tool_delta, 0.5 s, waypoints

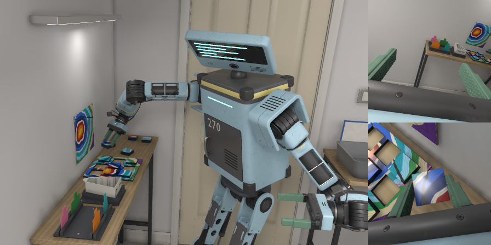R -378 701 1710, -43 77 -47, -74 0 67, 54. L 312 524 838, -98 7 16, 16 -5 99, 110. Base. Camera 782, 2 31 95, 100 -5 0

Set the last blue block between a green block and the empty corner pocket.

R523473517456500552490 L500500500 B500500500
